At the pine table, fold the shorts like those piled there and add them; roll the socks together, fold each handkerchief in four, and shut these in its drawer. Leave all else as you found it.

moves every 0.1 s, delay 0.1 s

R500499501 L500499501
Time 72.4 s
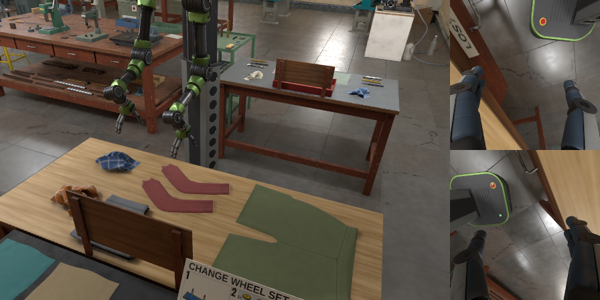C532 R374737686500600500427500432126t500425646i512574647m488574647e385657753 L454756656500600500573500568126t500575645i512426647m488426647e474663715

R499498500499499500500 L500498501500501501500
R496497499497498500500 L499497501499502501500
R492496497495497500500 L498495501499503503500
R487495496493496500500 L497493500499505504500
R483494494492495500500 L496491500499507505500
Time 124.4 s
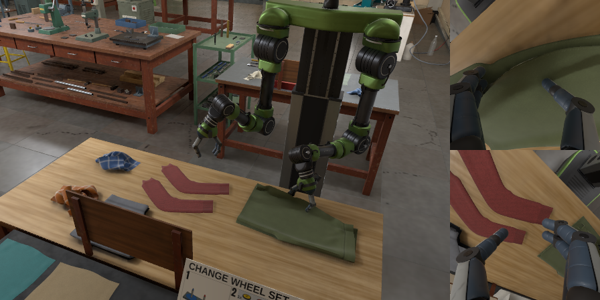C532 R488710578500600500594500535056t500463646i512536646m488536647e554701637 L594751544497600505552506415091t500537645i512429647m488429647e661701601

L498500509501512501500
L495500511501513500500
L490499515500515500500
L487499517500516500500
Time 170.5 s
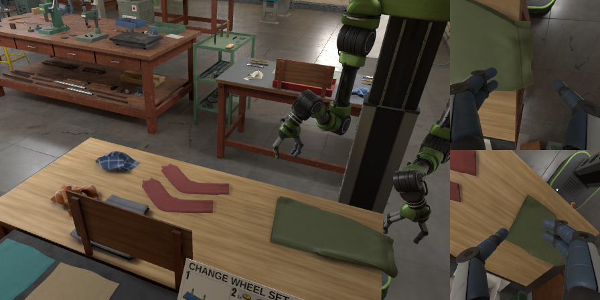C532 R571691551500600500594500534056t500463646i512536646m488536647e638682610 L671729480489599504591512461090t500555645i512447646m488447646e720676548

L495499502 B500504500
L496499502 B500504500
L496500501 B500503500
L497500502 B499503500
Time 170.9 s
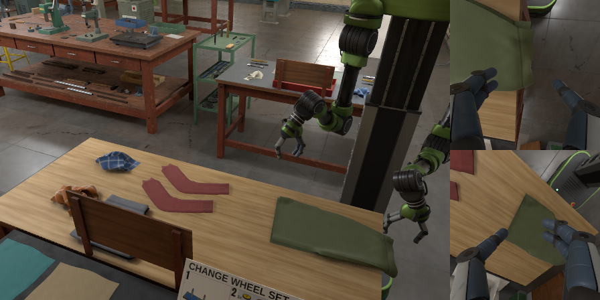C532 R573691550500600500594500534056t500463646i512536646m488536647e639682609 L671729480489599504592512461090t500555645i512447646m488447646e721676547

L497499502 B499503500
L498499502
L498499501 B500502500
hold
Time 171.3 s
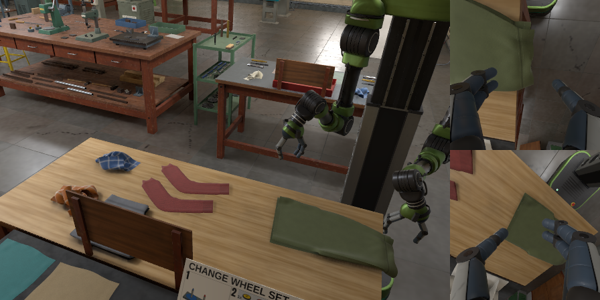C532 R574691550500600500594500534056t500463646i512536646m488536647e640682609 L671729480489599504592512461090t500555645i512447646m488447646e721676546

hold
L500499501
hold
hold
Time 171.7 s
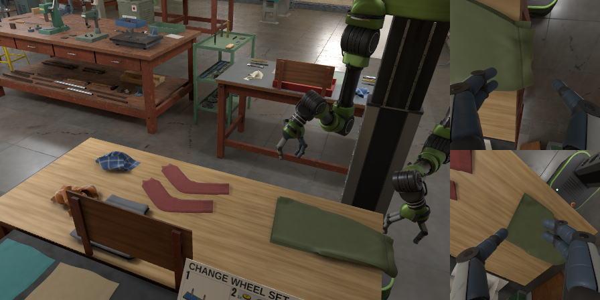C532 R574691550500600500594500534056t500463646i512536646m488536647e640682609 L670729480489599504591512461090t500555645i512447646m488447646e721676546

hold
hold
R500499501t500496500i500504500m500504500 L504500500501500502500t500499500i500501500m500501500
R498499501500501500500t500487500i500512500m500512500 L507501500501499504500t500494500i500504500m500504500
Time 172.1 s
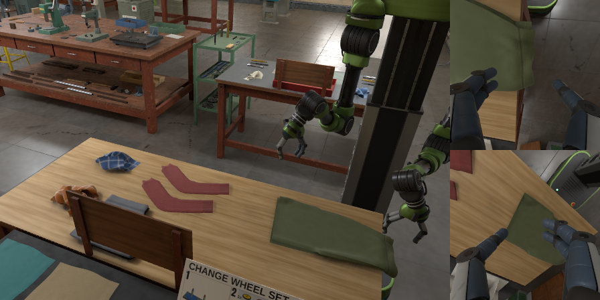C532 R574691550500600500594500534057t500463646i512536646m488537647e640682609 L670729480489599505591512461090t500554645i512447646m488447646e721676546

R495499502t500479500i500520500m500520500 L511503499502499506500t500497500i500502500m500502500
R493499503500502500500t500475500i500524500m500525500 L515505499503499509500t500494500i500504500m500505500
R490499503500503500500t500473500i500527500m500527500 L520506498504499512500t500501500i500501500m500500501
R488499503500503500500t500482500 L523508497505498514500m500499500
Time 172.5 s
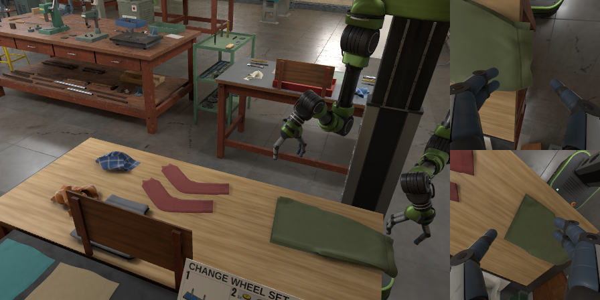C532 R571691551500600500595500532111t500435647i512563647m488563647e639682608 L675731480479597508590522463082t500549645i512450646m488451647e726677548

R487498503500503500500t500490499i500511499m500511499 L525509497506497516500i500499500
R486498504500504501500 L524511497507497518500
R485498504500504501500 L523512497506497518500
R484499504500504500500i500501500 L520512498506497518500
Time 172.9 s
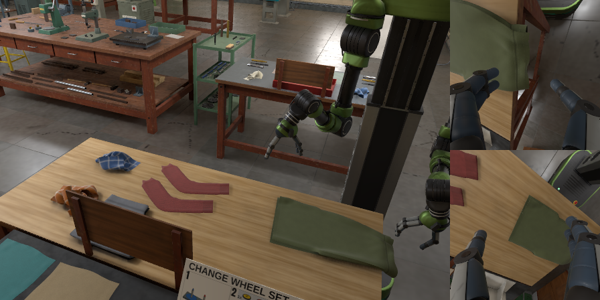C532 R566690552500600500596500528126t500425646i512573646m488574647e637682606 L682734478460590515585543469085t500552645i512450646m488449646e733679551

R484499504500504500500 L517513499506498518500
R484499504500504500500 L514514500506498519500
R485499504500504501500 L513515500505498519500
R484498504500504501500 L512515500505497519500
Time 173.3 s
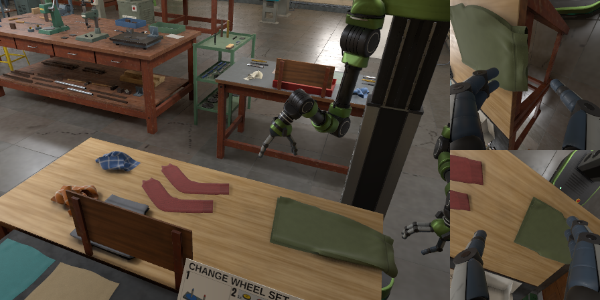C532 R561690553500600500597500524126t500425646i512574646m488574647e633681604 L687739478440578520574563475085t500552645i512450646m488449646e738680552

R484498504500504500500 L511516500505498518500
R484498504500504500500 L511517501505498518500
R485499505500504500500 L510518501505498518500
R485499504500503501500 L509518501505498519500
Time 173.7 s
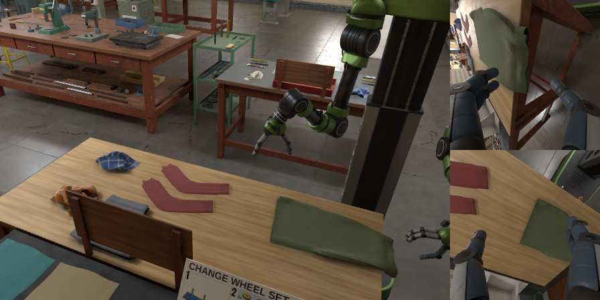C532 R555690554500600500598500519126t500425646i512574646m488574647e630681601 L690745478424561523558579482085t500552645i512450646m488449646e741680551

R485499504500503500500 L508519500505498519500
R484499504500504500500 L507520500505498518500
R485498504500504500500 L506520501505497517500
R486499504500504501500 L505519501504497517500
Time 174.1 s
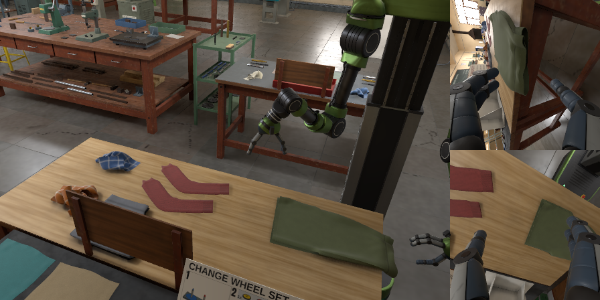C532 R549690555500600500599500515126t500425646i512574646m488574647e626680600 L692751478412541525539591489085t500552645i512450646m488449646e742679545

R488499504500503501500 L504517501504498515500
R490499503 L503514501503498512500
R492499503500502500500 L502510500502499509500
R494499502 L501507501502499506500
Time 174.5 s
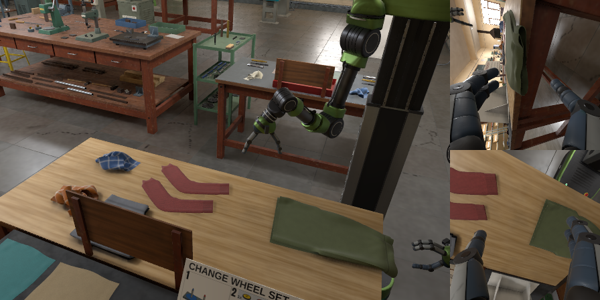C532 R545690556500600500599500512126t500425646i512574646m488574647e624680599 L693756478406525525524597494085t500552645i512450646m488449646e744676536

L501504501
hold
hold
hold
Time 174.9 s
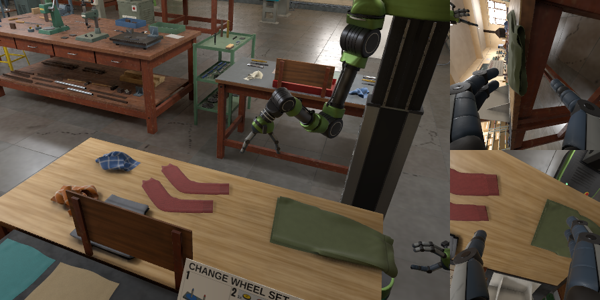C532 R544690556500600500599500511126t500425646i512574646m488574647e623679599 L693758478406522524522598495085t500552645i512450646m488449646e744674533

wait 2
L501500500
hold
L501500500
hold
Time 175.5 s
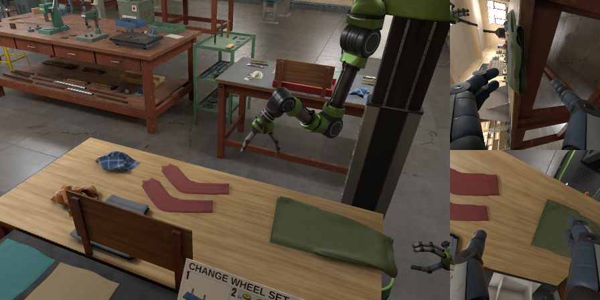C532 R544690556500600500599500511126t500425646i512574646m488574647e623679599 L693758478406522524522597495085t500552645i512450646m488449646e744674533

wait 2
L498500503t500491500i500509500m500509500
L494500505t500487500i500512500m500512500
L488501508t500498500i500501500m500501500
L484501509t500491500i500507500m500507500
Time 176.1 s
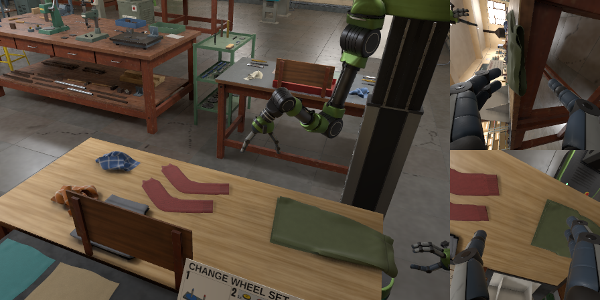C532 R544690556500600500599500511126t500425646i512574646m488574647e623679598 L692758479406522524522597495068t500543645i512458646m488457646e743675534

L480501510t500496500i500504500m500504500
L478501511t500490500i500508500m500508500
L477500511t500480496i500516498m500516498
L477500510t500501500i500501500m500501500
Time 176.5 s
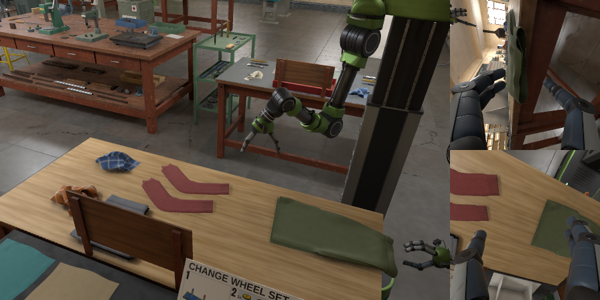C532 R544690556500600500599500511126t500425646i512574646m488574647e623679598 L685759482406522524522597495057t500536645i512463647m488462647e741676538

L477500510500500501500i500497500
L477500509
L478499508
L479499507
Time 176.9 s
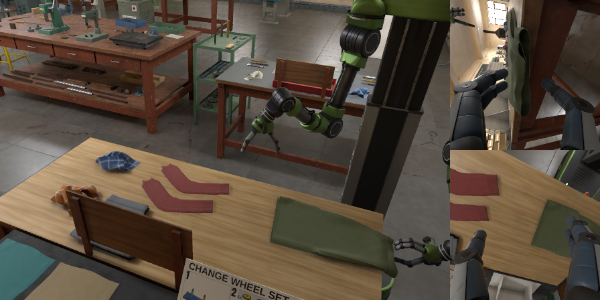C532 R544690556500600500599500511126t500425646i512574646m488574647e623679598 L676759485406522525521598495058t500538645i512463646m488463646e739677540

L482498505
L487498503
L493499502
L497499502
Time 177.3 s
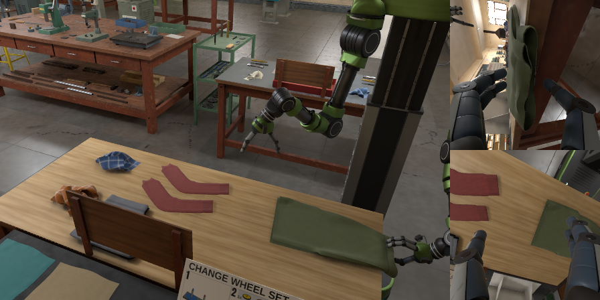C532 R544690556500600500599500511126t500425646i512574646m488574647e623679598 L670759487406522525521598495059t500539645i512463646m488462646e737677541

hold
hold
hold
Lt500496500i500504500m500504500
Lt500495500i500505500m500505500
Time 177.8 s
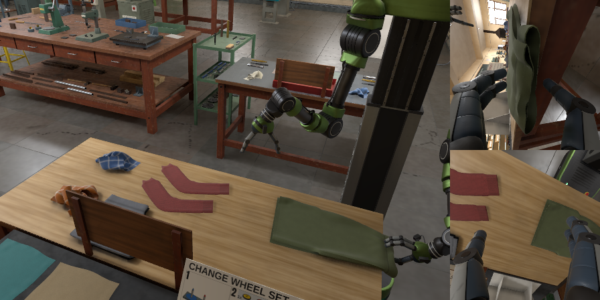C532 R544690556500600500599500511126t500425646i512574646m488574647e623679599 L670759487405522524521598495059t500539645i512463646m488462646e737677541

Lt500495500m500505500
Lt500495500i500505500m500505500
Lt500495500i500505500m500505500
Lt500495500m500505500
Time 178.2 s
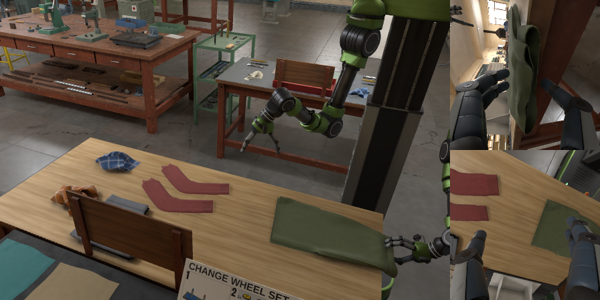C532 R544690556500600500599500511126t500425646i512574646m488574647e623679599 L670759487405522524521598495048t500533645i512468646m488468647e737677541

Lt500495500i500505500m500505500
Lt500495500i500505500m500505500
Lt500495500m500505500
Lt500495500i500504500m500505500
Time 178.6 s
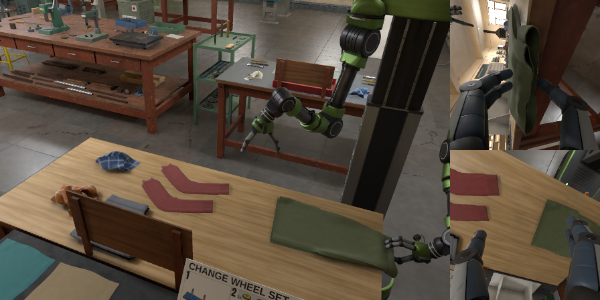C532 R544690556500600500599500511126t500425646i512574646m488574647e623679599 L670759487405522524521598495036t500527645i512474646m488474647e737677541

Lt500495500i500504500m500505500
Lt500495500i500504500m500505500
Lt500495500i500504500m500505500
Lt500495500i500504500m500505500
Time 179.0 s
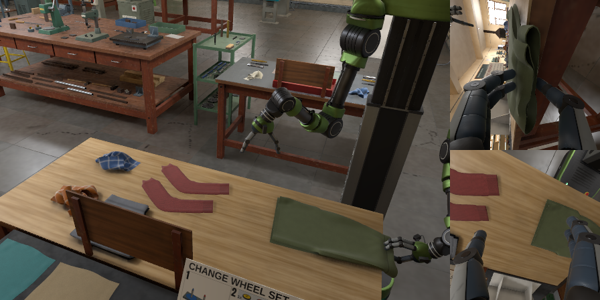C532 R544690556500600500599500511126t500425646i512574646m488574647e623679599 L670759487405522524521598495025t500521645i512478646m488479647e737677541

Lt500495500i500504500m500505500
Lt500495500i500505500m500505500
Lt500495500i500505500m500505500
Lt500495500i500505500m500506500
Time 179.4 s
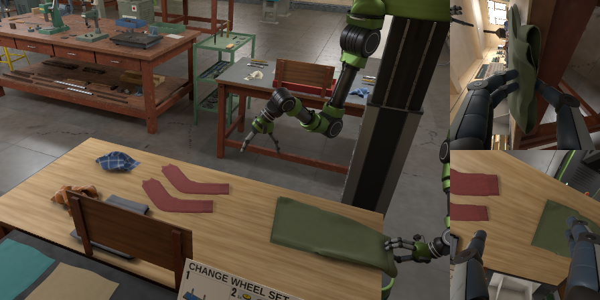C532 R544690556500600500599500511126t500425646i512574646m488574647e623679599 L670759487405522524521598495015t500515645i512482647m488484647e737677541

Lt500495500i500505500m500506500
L501500500t500495500i500506500m500507499
Lt500495500i500507499m500508499
Lt500495500i500508499m500509499
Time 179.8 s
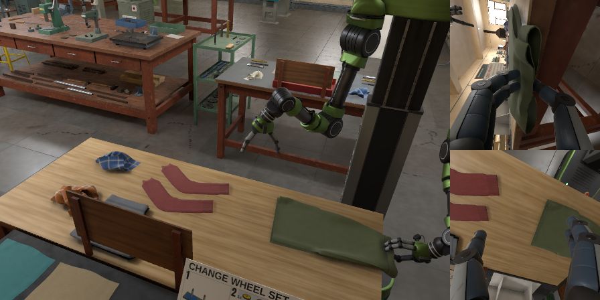C532 R544690556500600500599500511126t500425646i512574646m488574647e623679598 L670758487405521524521598495008t500510646i512484648m488486648e737677541

Lt500494500i500503499m500504499
Lt500493499m500503498
Lt500492497i500509497m500511496
L500500501t500483490i500518493m500521492
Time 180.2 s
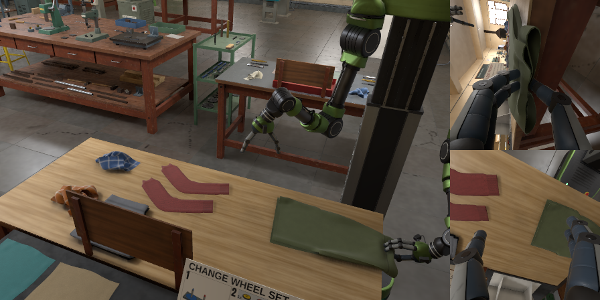C532 R544690556500600500599500511126t500425646i512574646m488574647e623679598 L670758487405521524521598495005t500506647i512484648m488485649e737677540

Lt500475483i500527488m500529487
Lt500473481i500528486m500530485
Li500528487
Lt500475483
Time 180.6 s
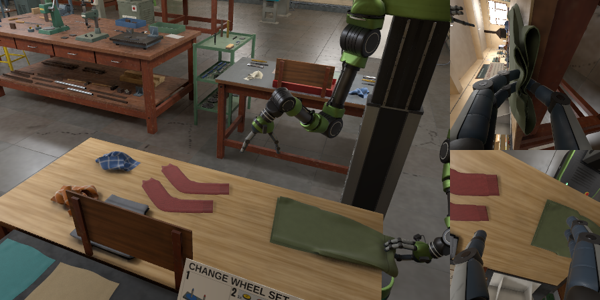C532 R544690556500600500599500511126t500425646i512574646m488574647e623679598 L670758487405521524520598495000t500504644i512485648m488487648e737677541

hold
hold
L501499501
L501496501
L502492501
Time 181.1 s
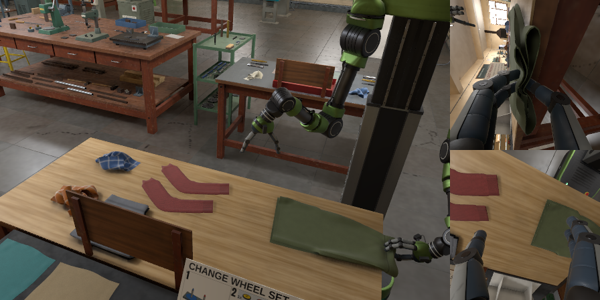C532 R544690556500600500599500511126t500425646i512574646m488574647e623679598 L670757487405521524520598495000t500503644i512486647m488487648e737677541

L502488501
L502483501
L501478501
L501474501
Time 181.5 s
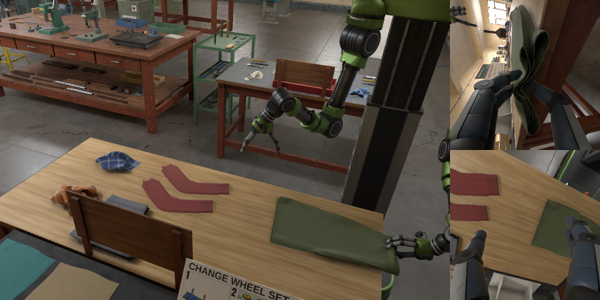C532 R544690556500600500599500511126t500425646i512574646m488574647e623679598 L670752487406522524521598495000t500503644i512487647m488488648e739679546

L500470501
L498467502
L495464502
L492462503
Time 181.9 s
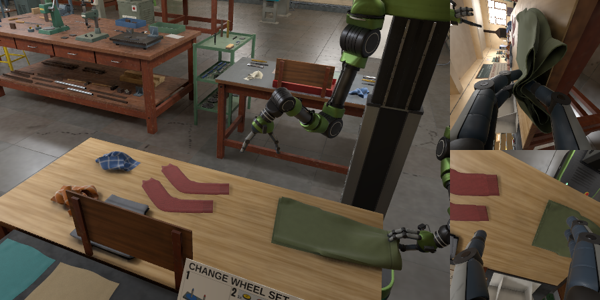C532 R544690556500600500599500511126t500425646i512574646m488574647e623679598 L669741487406522524522598495000t500503644i512487647m488489648e740680552

L488459503
L486459504
L484459504
L483460505
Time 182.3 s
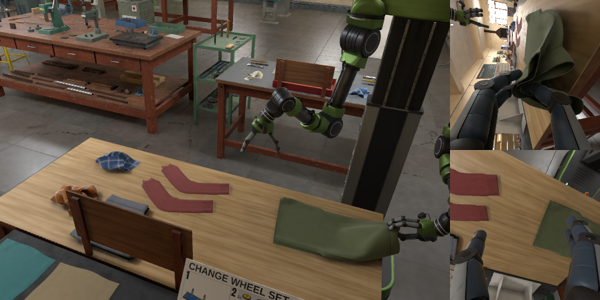C532 R544690556500600500599500511126t500425646i512574646m488574647e623679598 L664727488406522524522597495000t500503644i512487647m488489648e740681556

L482460505
L481460505
L481460504
L481460505
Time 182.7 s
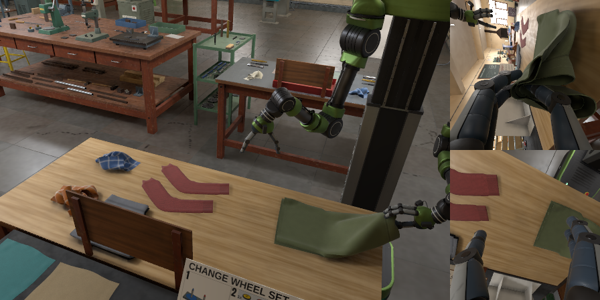C532 R544690556500600500599500511126t500425646i512574646m488574647e623679598 L658714490406522524522597495000t500503644i512487647m488489648e740681557

L480461505
L479462505
L478462505500500502500
L477463506
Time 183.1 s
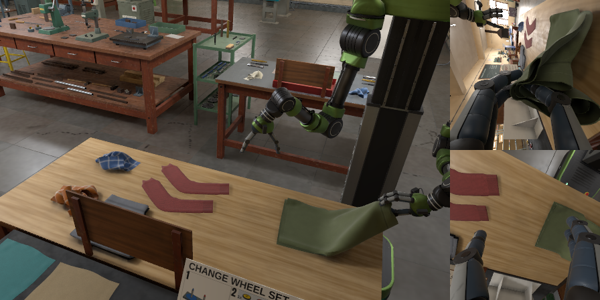C532 R544690556500600500599500511126t500425646i512574646m488574647e623679598 L650701491405522524521598495000t500503644i512487647m488489648e738681556

L476463506
L476463506
L476464506
L475465506
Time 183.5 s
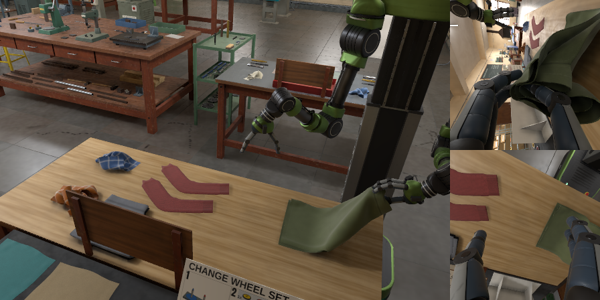C532 R544690556500600500599500511126t500425646i512574646m488574647e623679598 L641688493405521524520598495000t500503644i512487647m488489648e734680553

L475464506500501502500
L475465506
L475464506
L475464506
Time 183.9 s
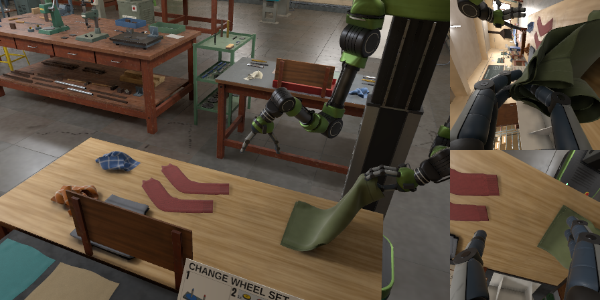C532 R544690556500600500599500511126t500425646i512574646m488574647e623679598 L632676495405520525519598495000t500503644i512487647m488489648e729678548

L475464506
L475464505500500501500
L475464505
L475464506501500502500
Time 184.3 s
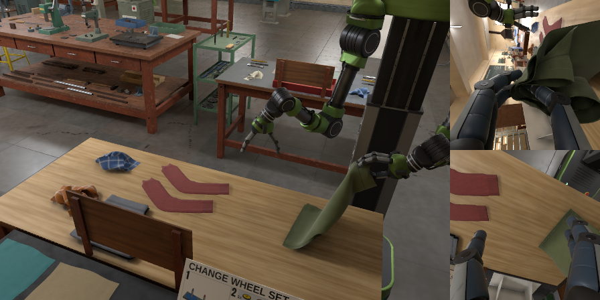C532 R544690556500600500599500511126t500425646i512574646m488574647e623679599 L623664497405520525519598495000t500503644i512487647m488489648e722675543

L476464506
L476464505
L476465505
L476466505500500501500
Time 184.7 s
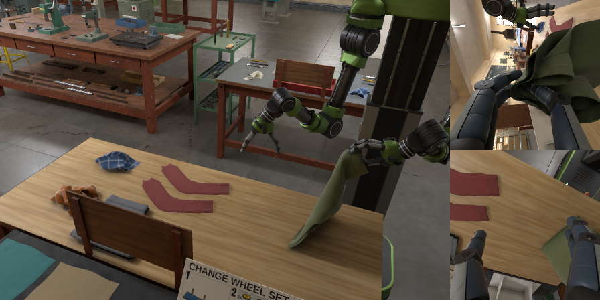C532 R544690556500600500599500511126t500425646i512574646m488574647e623679599 L613652499405518525518598496000t500503644i512487647m488489648e714671538

L478468505
L480470505
L482473504500500501500
L484475504
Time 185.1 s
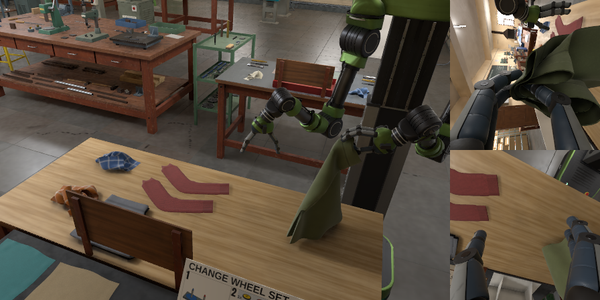C532 R544690556500600500599500511126t500425646i512574646m488574647e623679599 L605642500405518525517598496000t500503644i512487647m488489648e707666535

L486478503
L488481503
L490484503
L493488502
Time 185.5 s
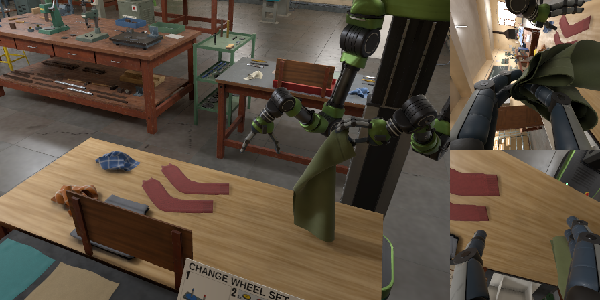C532 R544690556500600500599500511126t500425646i512574646m488574647e623679599 L600635501405517525517598496000t500503644i512487647m488489648e702662533

L495490502
hold
hold
hold
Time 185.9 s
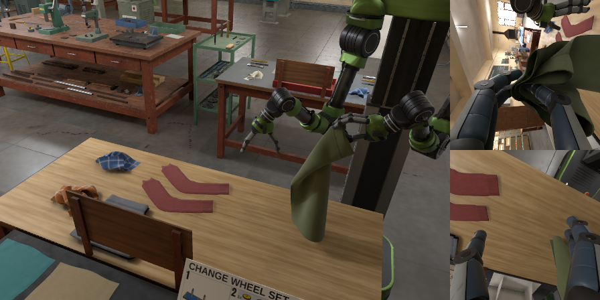C532 R544690556500600500599500511126t500425646i512574646m488574647e623679599 L599633501405517525517598496000t500504644i512487647m488489648e700661532

hold
hold
hold
L503498501
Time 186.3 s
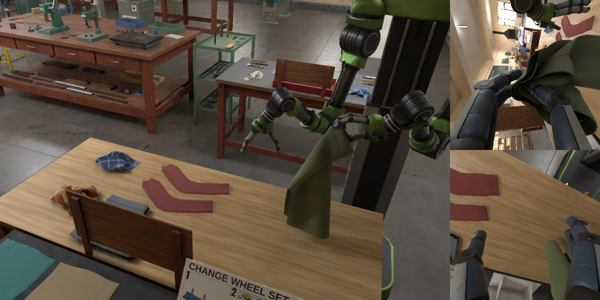C532 R544690556500600500599500511126t500425646i512574646m488574647e623679599 L599633501405517525517598496000t500504644i512487647m488489648e700661532

hold
hold
hold
hold
